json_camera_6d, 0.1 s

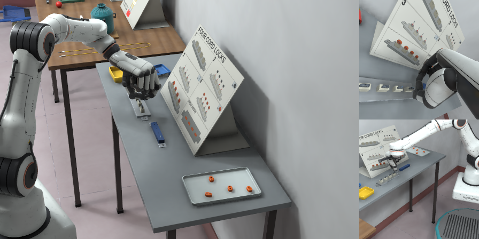R -124 -65 1968, 13 94 32, 96 -4 -27, 0, tips 25 58 154, 28 75 157, 9 64 89, -14 61 79, -31 59 72. Base. Camera 1077, 1 -84 -55
{"arm": {"position": [-0.124, -0.065, 1.968], "rotation": [0.239, -0.341, 0.909, 0.962, -0.041, -0.269], "gripper": 0.000, "thumb": [0.025, 0.058, 0.154], "index": [0.028, 0.075, 0.157], "middle": [0.009, 0.064, 0.089], "ring": [-0.014, 0.061, 0.079], "little": [-0.031, 0.059, 0.072]}, "base": [0.000, 0.000, 0.000]}

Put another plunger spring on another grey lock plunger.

{"arm": {"position": [-0.134, -0.079, 1.991], "rotation": [0.329, -0.323, 0.887, 0.938, 0.008, -0.345], "gripper": 0.000, "thumb": [0.026, 0.069, 0.148], "index": [0.029, 0.064, 0.150], "middle": [0.009, 0.064, 0.089], "ring": [-0.015, 0.062, 0.079], "little": [-0.031, 0.059, 0.072]}, "base": [0.000, 0.000, 0.000]}
